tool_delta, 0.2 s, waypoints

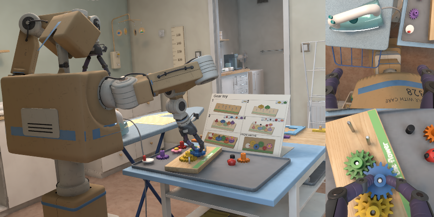R 122 418 1488, 35 89 31, 66 0 -75, 17, tips 0 -17 146, 0 17 146. L -308 76 1565, 0 100 0, 86 0 -51, 126, tips 0 75 146, 0 -74 147. Base. Camera 489, -1 15 99, 100 7 0

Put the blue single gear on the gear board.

R499500503500500500485t500500500i500498499 L500500500500500500500 B500500500
